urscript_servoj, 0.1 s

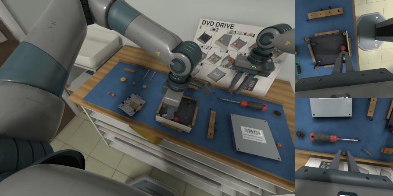R joints 102 29 -110 82 -78 78 50, 695 -192 49, -1 0 -100, 1 100 0, 24. L joints 106 23 -105 129 -84 75 12, 429 56 62, 0 0 -100, -100 1 0, 10. Torso joints 590. Camera 127 29 510, 59 25 -77, 39 -92 0
servoj([1.7792, 0.5124, -1.9174, 1.4324, -1.3531, 1.3610, 0.8767]) # right
rq_move(206) # right
servoj([1.8471, 0.4081, -1.8244, 2.2456, -1.4608, 1.3074, 0.2086]) # left
rq_move(234) # left
set_torso([0.590])

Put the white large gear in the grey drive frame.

servoj([1.8354, 0.4076, -1.8329, 2.2467, -1.4784, 1.3031, 0.2126]) # left
rq_move(255) # left
